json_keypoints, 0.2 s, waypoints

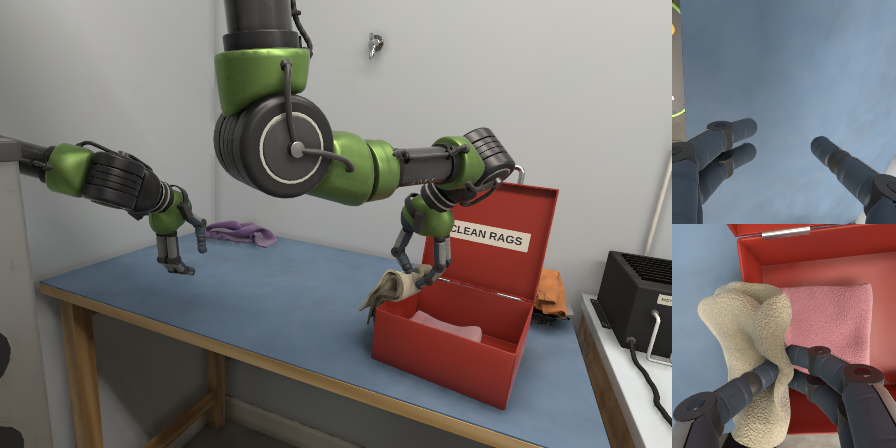R 435 -356 131, 10 3 -99, -13 -99 -4, 2, tips 0 -11 144, 12 9 146, -12 7 147. L 336 74 108, 44 -5 -90, 89 13 43, 44, tips 0 31 145, 12 -30 146, -12 -30 146. Base. Camera -257 -481 397, 89 38 -25, 41 -91 7
{"right": {"points": [422.1, -359.8, 250.6, 436.1, -345.0, 131.8, 433.2, -367.2, 130.8], "thumb": [0.0, -11.4, 143.5], "index": [11.5, 8.7, 145.5], "middle": [-11.5, 7.4, 146.6]}, "left": {"points": [283.9, 80.4, 215.9, 365.2, 78.0, 122.0, 307.7, 69.9, 94.4], "thumb": [0.0, 31.1, 145.3], "index": [11.5, -30.3, 146.3], "middle": [-11.5, -30.2, 146.3]}, "base": [0.0, 0.0, 0.000]}

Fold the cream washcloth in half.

{"right": {"points": [418.8, -398.8, 231.9, 430.6, -381.0, 113.4, 428.0, -400.7, 111.8], "thumb": [0.0, 9.8, 132.5], "index": [11.5, -8.6, 137.9], "middle": [-11.5, -11.9, 136.7]}, "left": {"points": [283.9, 80.4, 215.8, 365.4, 78.0, 122.0, 307.7, 70.0, 94.3], "index": [11.5, -30.7, 146.4], "middle": [-11.5, -30.6, 146.3]}, "base": [-0.1, 0.1, 0.000]}
